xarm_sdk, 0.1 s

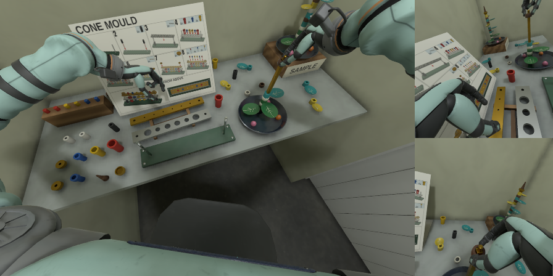R 562 -149 228, 17 45 -88, 97 -24 6, 11, tips 13 22 105, 13 54 105, 5 37 53. L 502 222 130, -18 -38 -91, -91 42 0, 21, tips 13 -16 105, 13 -62 105, 5 -37 62. Base. Camera 180 10 465, 45 8 -89, 12 -99 -3
right.set_servo_cartesian([561.5, -148.7, 227.9, 175.8, -28.3, 78.0])
right.set_gripper_position(115)
right.move_thumb(13.1, 22.5, 104.5)
right.move_index(12.6, 54.4, 105.0)
right.move_middle(5.4, 37.5, 53.1)
left.set_servo_cartesian([502.0, 222.4, 130.0, -179.9, -25.0, -115.0])
left.set_gripper_position(219)
left.move_thumb(12.5, -16.2, 104.8)
left.move_index(13.0, -62.3, 105.3)
left.move_middle(5.4, -36.8, 62.4)
base.move(0.0, 0.0, 0.0)

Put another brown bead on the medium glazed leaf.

right.set_servo_cartesian([561.7, -148.4, 193.3, 175.7, -28.3, 78.0])
right.set_gripper_position(0)
right.move_thumb(12.3, 32.5, 101.5)
right.move_index(13.7, 45.4, 102.4)
right.move_middle(5.4, 37.5, 52.3)
left.set_servo_cartesian([502.2, 222.3, 129.7, -179.9, -25.1, -114.9])
left.set_gripper_position(217)
left.move_thumb(12.5, -16.4, 104.8)
left.move_index(13.0, -62.2, 105.3)
left.move_middle(5.4, -36.6, 61.9)
base.move(0.0, 0.1, 0.0)
